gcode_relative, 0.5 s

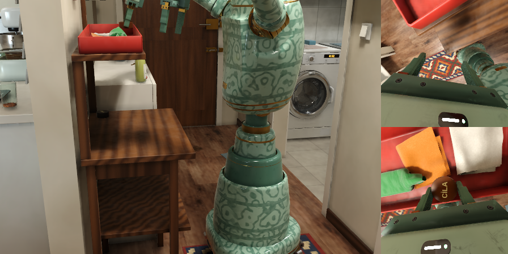R 547 -119 1209, 30 0 -95, 1 -100 1, 56. L 412 241 1211, 18 0 -98, -63 -77 -12, 88. Base. Camera 609 1613 1324, -18 -93 -31, -98 19 0

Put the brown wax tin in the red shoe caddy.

T1 G91 G1 X0.1 Y0.9 Z-12.4 A0.0 B0.0 C0.0 S44.7
